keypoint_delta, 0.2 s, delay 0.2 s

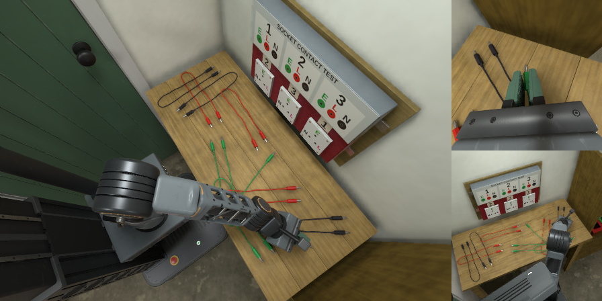R 175 727 -16, 74 56 -38, -45 -2 -89, 12. Base. Camera 1541, -7 93 36, 100 7 0

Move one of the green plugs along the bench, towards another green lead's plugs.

R501538489493486468500488491
